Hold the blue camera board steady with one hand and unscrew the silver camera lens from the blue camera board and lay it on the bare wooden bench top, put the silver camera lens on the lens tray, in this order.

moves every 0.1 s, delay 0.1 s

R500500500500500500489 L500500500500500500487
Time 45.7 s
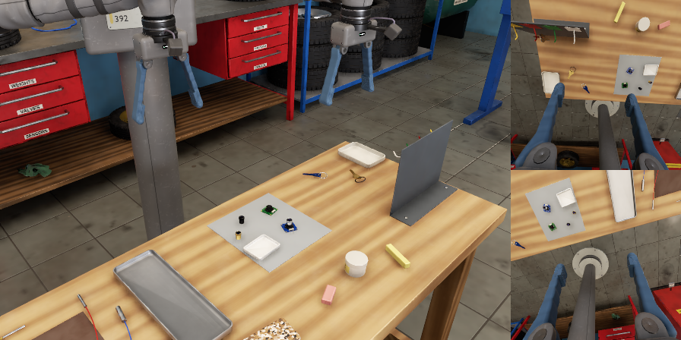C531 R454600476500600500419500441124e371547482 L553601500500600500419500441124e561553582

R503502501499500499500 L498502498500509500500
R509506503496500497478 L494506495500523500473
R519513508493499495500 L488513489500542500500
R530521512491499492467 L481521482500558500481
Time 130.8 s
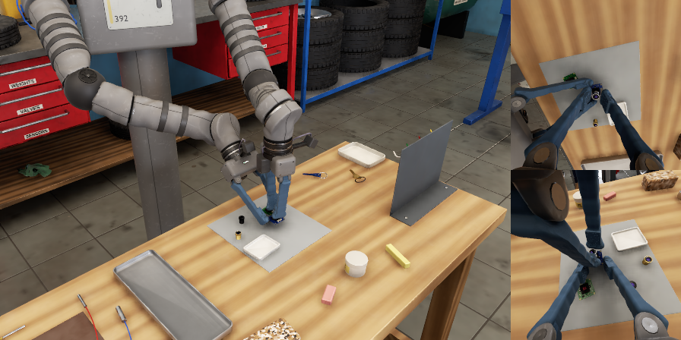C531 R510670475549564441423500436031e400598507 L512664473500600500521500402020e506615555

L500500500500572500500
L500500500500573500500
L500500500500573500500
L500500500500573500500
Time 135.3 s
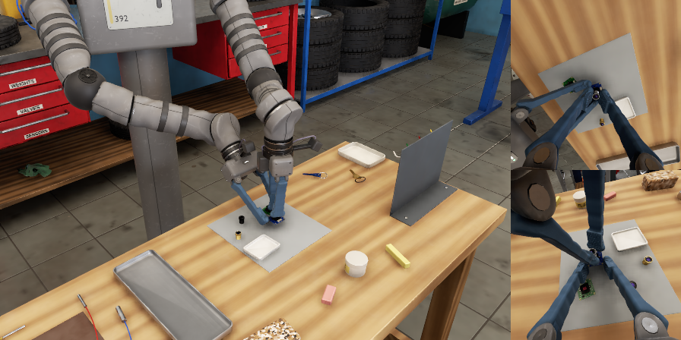C531 R510670475549564441423500436031e400598507 L512664473500600500526500403012e507614555

hold
L500498500500495500500
L500499500
hold
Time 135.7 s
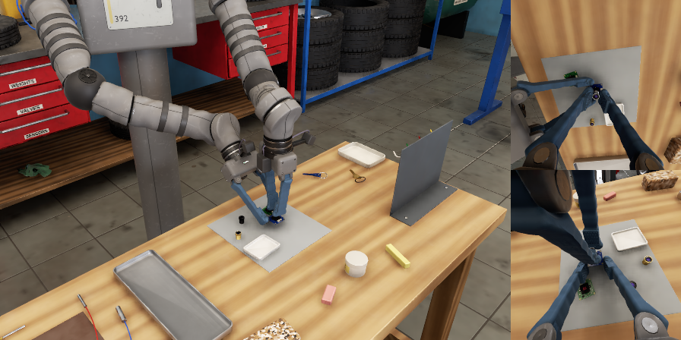C531 R510670475549564441423500436031e400598507 L512663473500600500544500410012e505615554

hold
L501495500500505500500
L505491502500510500500
L516489505500517500500
L530490510500521500500
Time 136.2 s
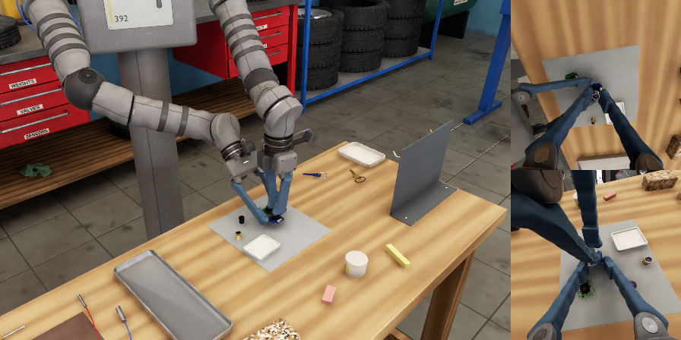C531 R510670475549564441423500436031e400598507 L513661473500600500539500408012e505615554

L542493514500524500500
L550496517500526501500
L554499519501526500500
L556501519500526500500
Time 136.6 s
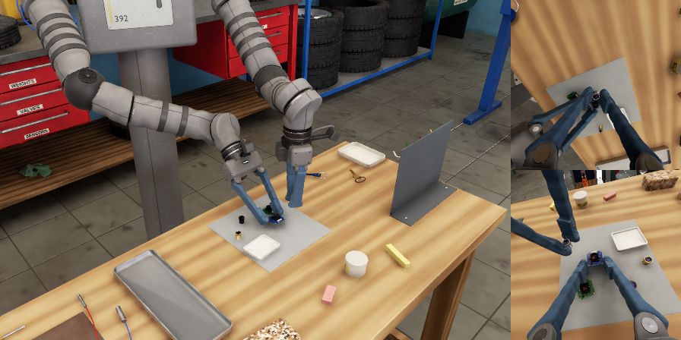C531 R510670475549564441423500436031e400598507 L527659478500600500511500401012e514613558

L556505519500526500500
L553510519500526500500
L545517516500527500500
L535523512500527499500
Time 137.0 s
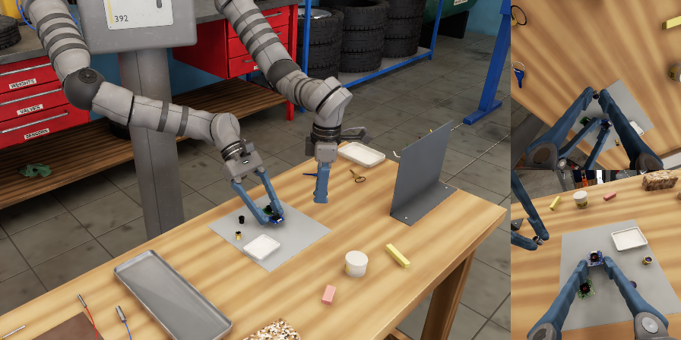C531 R510670475549564441423500436031e400598507 L543662483499600500484500401012e523610563

L522526508500527499500
L513526504500526499500
L505521502499523500500
L502515501499520500500
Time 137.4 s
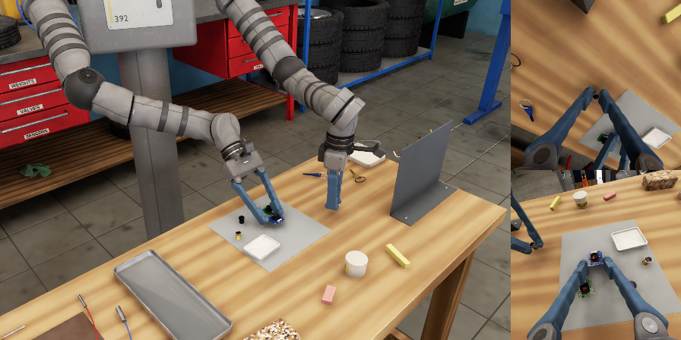C531 R510670475549564441423500436031e400598507 L549668485500600501460501408012e525610565

hold
L501504500500508500500
hold
hold
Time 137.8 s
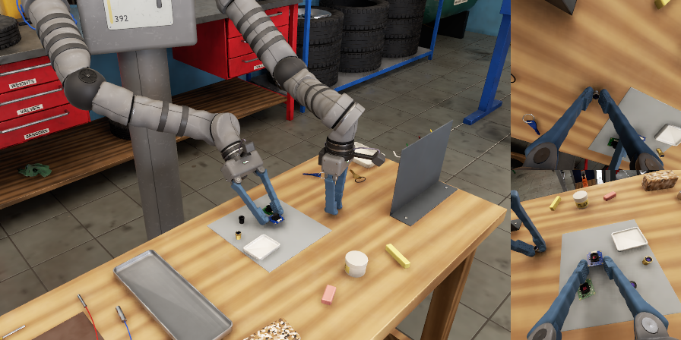C531 R510670475549564441423500436031e400598507 L549671485500600500447500415012e526610565

hold
hold
L499500500500500500518
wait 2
L500500500
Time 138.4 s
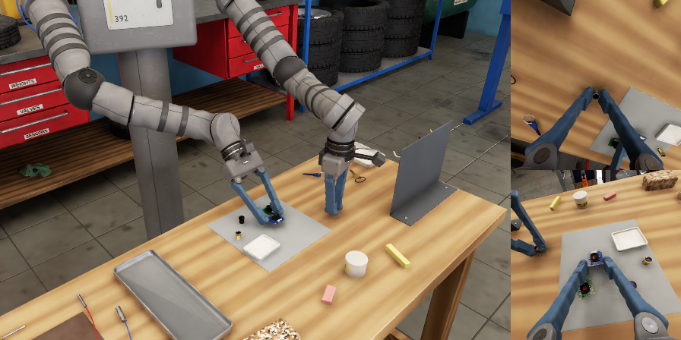C531 R510670475549564441423500436031e400598507 L549671485500600500447500415026e526610565

R500500500501500501508
R500500500505500504500 L500496500500502500500
R500501500510500508500 L500492500500505500500
R500501500514500512500e515480496 L500486500500508500500
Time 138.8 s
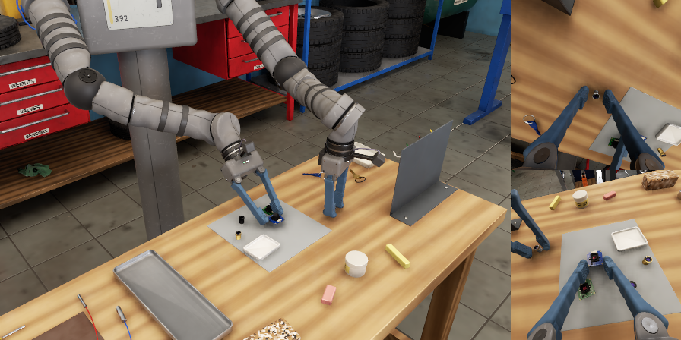C531 R510670475548566442423500436031e401597507 L549671485500600500447500416031e526610565

R500501500516500514500e519478498 L501482500500510500500
R500502501517500515500e522479502 L501478500500511500500
R500502501517500515500e525482507 L500477500500511500500
R500502500518500515500 L500481500500511500500
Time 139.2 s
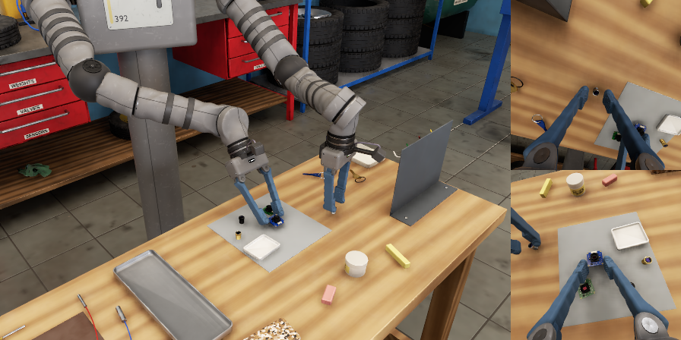C531 R510671475537581455423500436031e407590507 L549665485500600500438500422031e527609565

R500502500517500514500 L500486500500509500500
R500502501517500514500 L500492500
R500501502514500511513
hold
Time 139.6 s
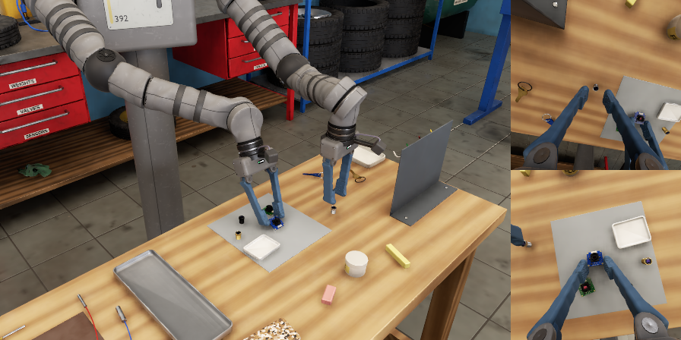C531 R510671475524592470423499436031e418586513 L549661485500600500431500428031e528608565

L500499500
hold
hold
hold
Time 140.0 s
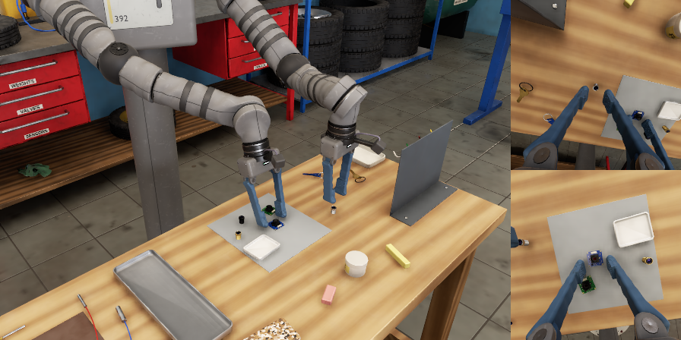C531 R510671475520595476423500436044e421585515 L549661485500600500431500428031e528608565

hold
hold
R499495501 L500508500
R496487503 L500517500
R488474505 L500525500
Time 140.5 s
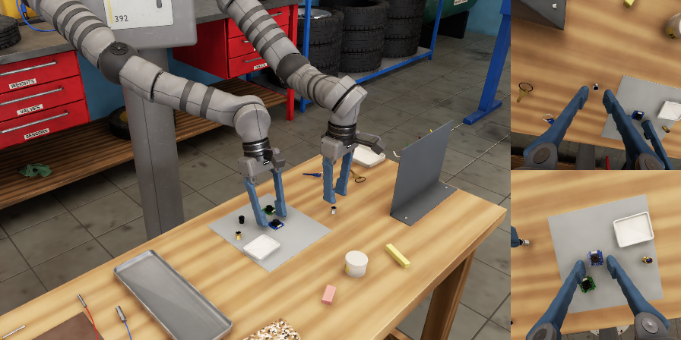C531 R510670476520595476423500436044e420585514 L549662485500600500431500428031e528608565

R479464508501500500526 L500528500500501500500
R466457511e452485454 L500524500
R455455513e445482452 L500518500500501500469
R445460515 L500511500
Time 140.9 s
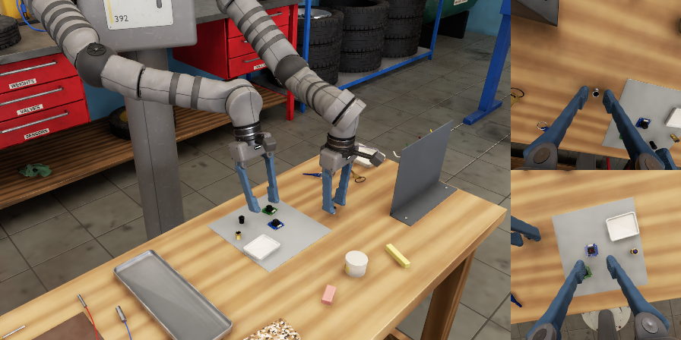C531 R502658478521595476423500436058e407582502 L549670485500600500430500428031e527609565

R438467517
R433476518
R433483520
R443490517
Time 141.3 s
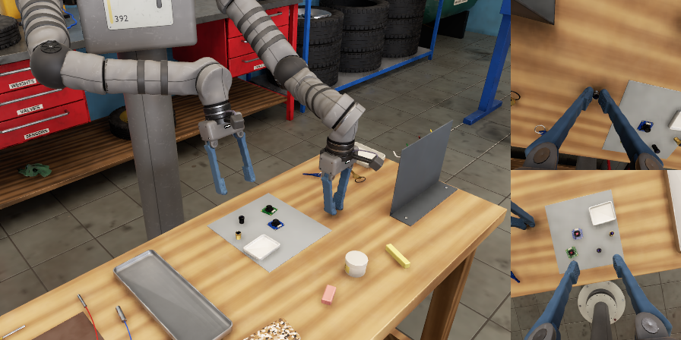C531 R486650483521595476423501436070e392579493 L549671485500600500430500429012e527609565

R458495514
R475499509
R487500505
hold
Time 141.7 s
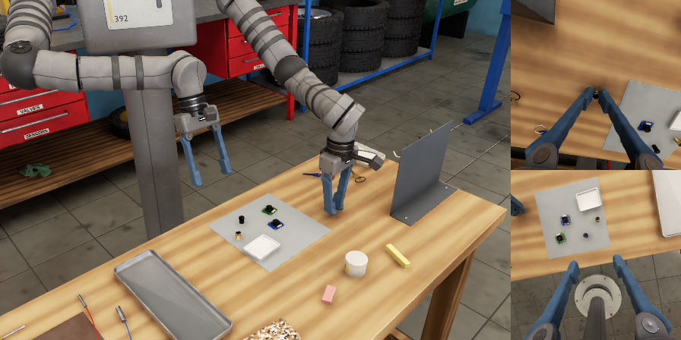C531 R473648487521595476423501436070e378577488 L549671485500600500430500428012e527609565

hold
hold
hold
L500496500
L498490498
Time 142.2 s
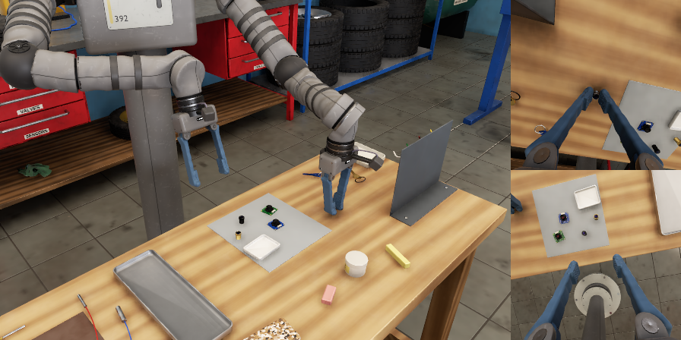C531 R472648488520595477423501436070e377577488 L549671485500600500430500428012e527609565

L491483492
L482479485
L470482477
L462486471
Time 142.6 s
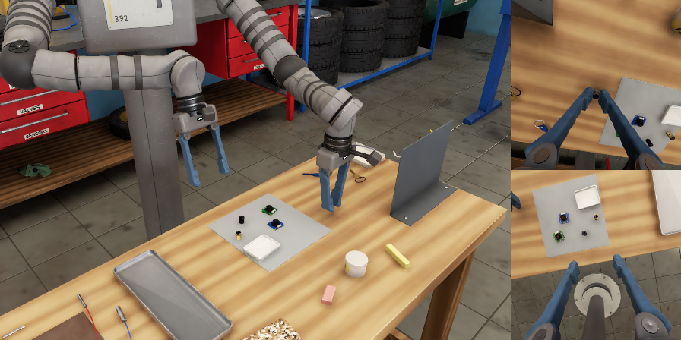C531 R472648488520595477423500436070e377577488 L545666482500600500430500428012e525609563

L457491467
L455495466
L454497465
L454498465
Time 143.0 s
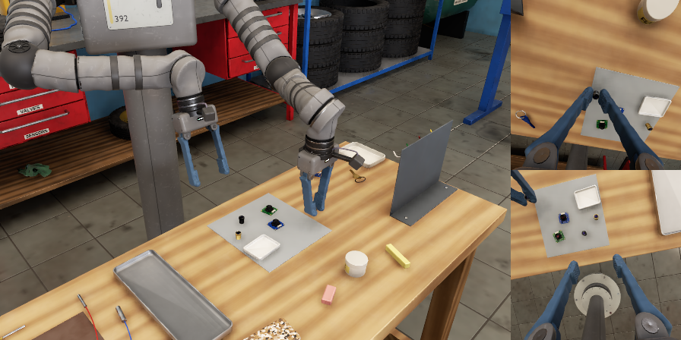C531 R472648488520595477423500436070e377577488 L531664472500600500430500428012e518606554

L454499464
L454500464
L454502465
L455503465
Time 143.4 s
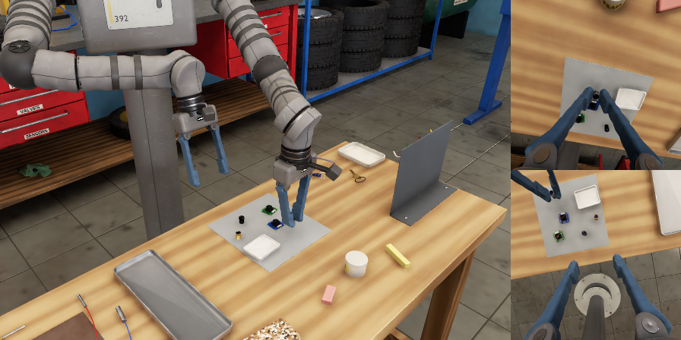C531 R472648487520595476423500436070e377577488 L518664461500600501430500428012e509602544

L459505468
L464507472
L473511479
L481514485
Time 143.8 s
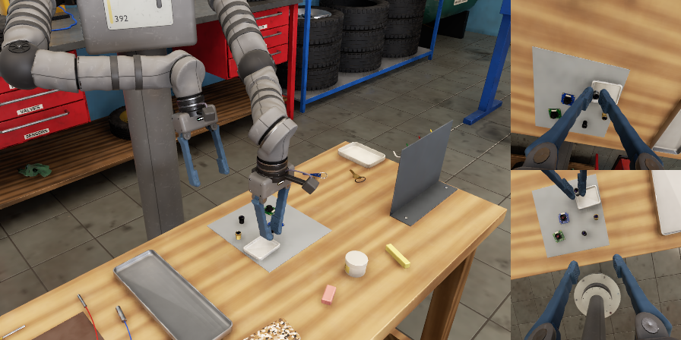C531 R472648488520595476423500436070e377577488 L506666452500600501430501428012e499595535

L489513491
L495511496
L498507498
hold
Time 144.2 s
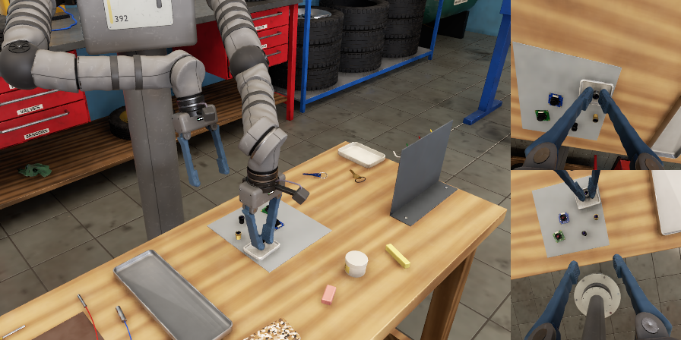C531 R472648488520595476423500436070e377577488 L503669450500600500430500428012e496592532

hold
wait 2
L500501500500499500513
hold
hold
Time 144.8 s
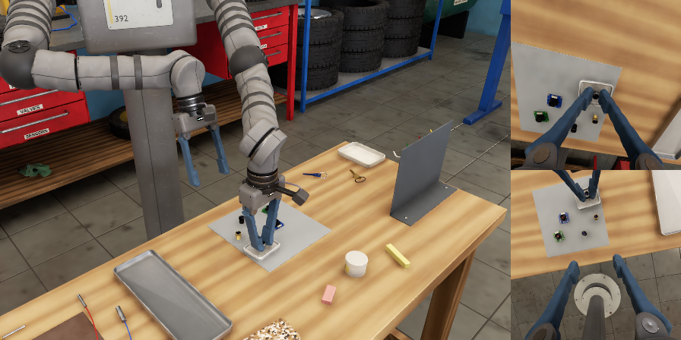C531 R472648488520595477423500436070e377577488 L503670450500600500430500428012e496592532

L500501500500500500500
hold
hold
L500498500
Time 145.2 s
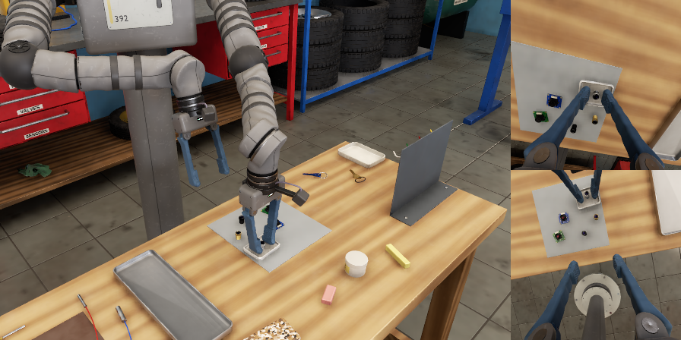C531 R472648488520595477423500436070e377577488 L503670450500600500431500428025e496592532

L500492500
L499483501
L498466505
L498450510500500500540
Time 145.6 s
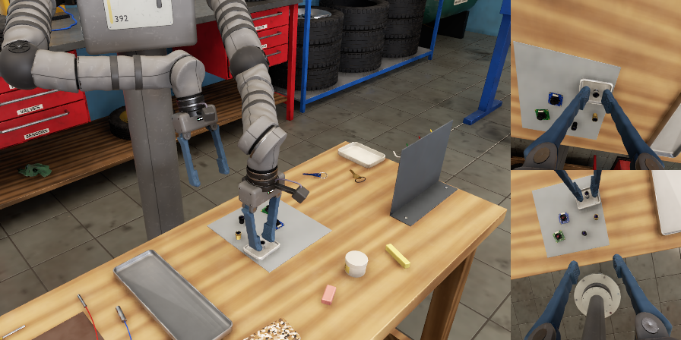C531 R472648487520595477423501436070e377577488 L503666450500600500430500428025e497594533

L497439518500500500540
L496437524500500500540e510518515
L497448525501500500540
L498462522501500500540
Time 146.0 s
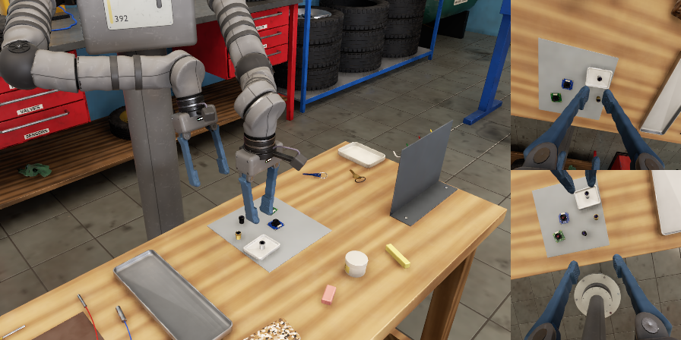C531 R472648488520595477423501436070e377577488 L501648456500600499431499428049e501600539

L499479515501500500521
L500489508
hold
hold
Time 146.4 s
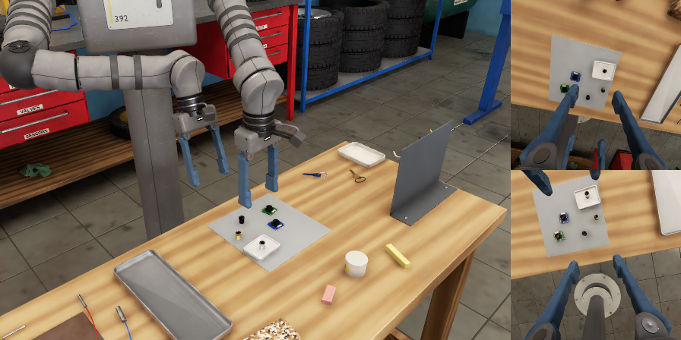C531 R472648488520595477423501436070e377577488 L501643460500600499431499428070e501602540

hold
hold
hold
hold
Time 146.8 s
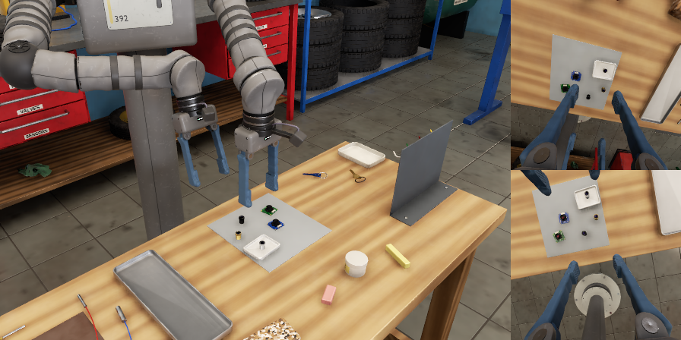C531 R472648488520595477423500436070e377577488 L501642460500600500431500428070e501602540

hold
hold
hold
hold
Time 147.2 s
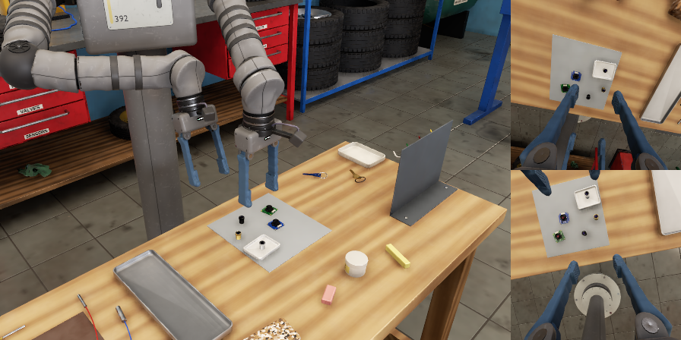C531 R472648488520595477423500436070e377577488 L501642460500600500431500428070e501602540

done
